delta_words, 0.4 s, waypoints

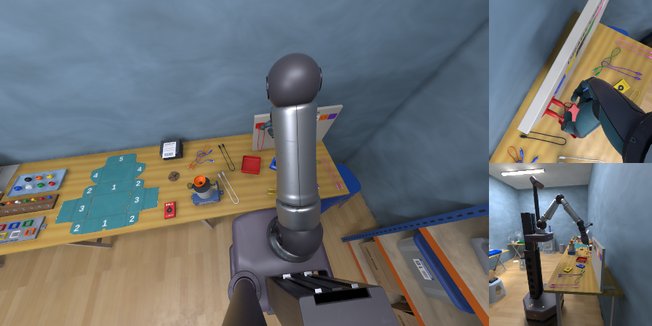R 111 666 601, -61 76 22, 79 57 21, 13, tips 18 27 108, 17 66 108, 6 43 71, -10 40 63, -22 39 57. Base. Camera 901, 0 86 51, 100 0 0

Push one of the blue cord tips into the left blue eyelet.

R right 28 up 19 near 76 tipnear 2 cw 3 close 3t500502499i501498500m500500503r500500503l501500503 B500500500
